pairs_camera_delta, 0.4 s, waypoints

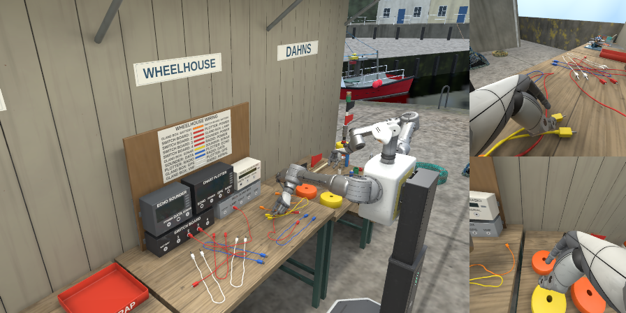R 651 58 2214, -37 91 19, -40 -34 85, 16, tips 15 28 134, 17 74 135, 6 47 79, -11 43 71. L 247 350 2069, -62 76 20, -15 -37 92, 10, tips 16 -32 133, 17 -69 135, 7 -47 80, -11 -44 71. Base. Camera 1168, -3 -92 -38

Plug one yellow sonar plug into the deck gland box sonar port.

R: position x=+0 y=+0 z=+0 grip=+1 thumb thumb_x=+0 thumb_y=+0 thumb_z=+0 index index_x=+0 index_y=+0 index_z=+0 middle middle_x=+0 middle_y=+0 middle_z=+0 ring ring_x=+0 ring_y=+0 ring_z=+0 | L: position x=-13 y=+21 z=+8 rotation rx=+0.1 ry=+0.1 rz=+0.1 grip=-4 thumb thumb_x=+1 thumb_y=-3 thumb_z=+1 index index_x=+0 index_y=+4 index_z=+1 middle middle_x=+0 middle_y=+1 middle_z=+0 ring ring_x=+0 ring_y=-1 ring_z=+0 | base forward=+0 left=-1 turn_left=+0.0
